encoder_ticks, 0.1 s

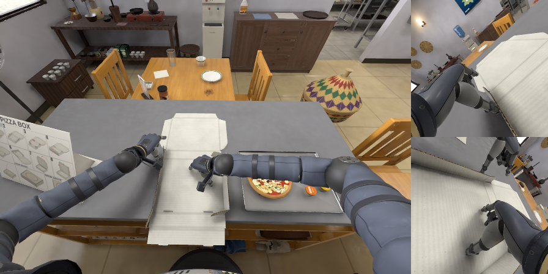R joints 57 23 -97 95 33 -43 40, 459 39 12, 1 0 -100, 62 78 0, 73, tips 15 -13 122, 16 106 124, 6 43 74, -10 40 66, -21 39 60. L joints 21 50 -49 104 3 -35 55, 561 221 68, 36 -9 -93, -90 21 -37, 67, tips 31 10 124, 15 -101 125, 6 -44 74, -10 -40 66, -22 -39 59. Torso joints 832. Base. Camera 125 3 679, 64 2 -77, 4 -100 0
2697,2314,944,3130,2424,1561,2501,73,15,-13,122,16,106,124,6,43,74,-10,40,66,-21,39,60,2285,2611,1496,3231,2084,1652,2672,67,31,10,124,15,-101,125,6,-44,74,-10,-40,66,-22,-39,59,832,0,0,2048

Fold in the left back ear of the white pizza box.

2689,2312,942,3120,2418,1571,2501,57,18,-7,124,17,106,124,6,43,74,-10,40,66,-21,39,60,2307,2610,1489,3182,2108,1689,2658,69,27,12,124,15,-105,124,6,-44,74,-10,-40,66,-21,-39,59,832,0,0,2048
